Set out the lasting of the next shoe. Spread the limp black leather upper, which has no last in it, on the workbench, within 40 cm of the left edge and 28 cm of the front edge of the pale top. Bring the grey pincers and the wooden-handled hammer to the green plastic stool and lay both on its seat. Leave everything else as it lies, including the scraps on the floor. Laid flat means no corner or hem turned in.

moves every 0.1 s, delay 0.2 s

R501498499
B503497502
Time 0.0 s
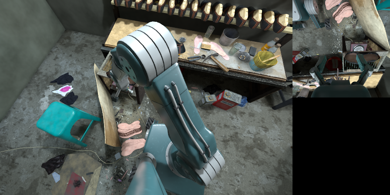C568 R467676328500600500405500531070 E518567

B512490508
B525481515
R502498499 B536473521
B543467525
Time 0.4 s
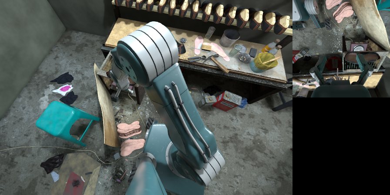C568 R469676328500600500405500531070 E518567

B546465527
B546466527
B541470525
B534475521
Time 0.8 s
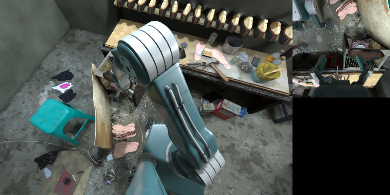C568 R468676328500600500405500531070 E518567

B524483515
B512492508
B505499503
B508502502
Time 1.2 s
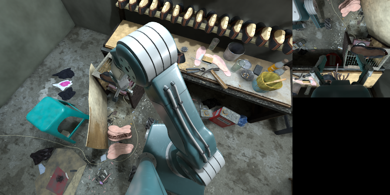C568 R466676329499600500405499531070 E518567

B519502504
B530502506
B539502508
B546503511
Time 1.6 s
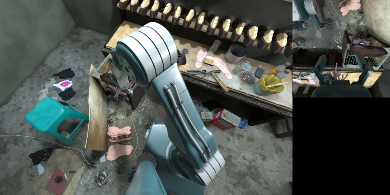C568 R467677328500600500405500531070 E518567

B553504512
B558506513
B563507514
B566507515
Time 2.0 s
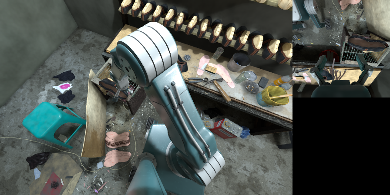C568 R467676328500600500405500531070 E518567

B567507516
B568507516
B567507515
B564507515
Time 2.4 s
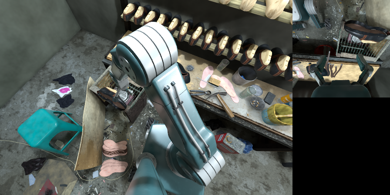C568 R467676328500600500405500531070 E518567

B560506514
B555505513
B549505511
B542504509
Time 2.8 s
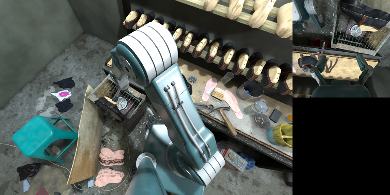C568 R467677328500600500405500531070 E518567

B534503508
B525502506
B515502503
B506501501
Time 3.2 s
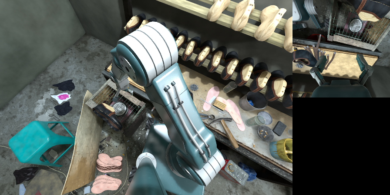C568 R467676328500600500405500531070 E518567

hold
hold
hold
hold
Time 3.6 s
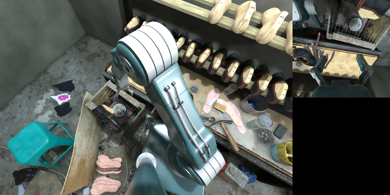C568 R467676328500600500405500531070 E518567

R513503507500504500480
R526508515500509500500
R537512521500513500500
R542514524500515500500
